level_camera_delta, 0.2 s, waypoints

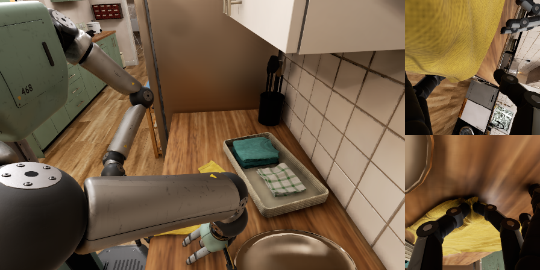R 7 595 350, -12 94 33, -93 0 -36, 1, tips 0 -12 145, 23 81 143, 0 7 147, -23 78 145. L -192 612 383, 57 46 -68, 30 -89 -34, 59, tips 0 40 145, 23 -99 132, 0 -37 147, -23 -99 132. Base. Camera 1524, -2 55 84, 100 4 0

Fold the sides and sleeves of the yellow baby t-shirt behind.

R499503499500500500499t500510496i500496502m500485492r500500500 L498497502500500500495t500497500i500497497m500503500r500497497 B500500500
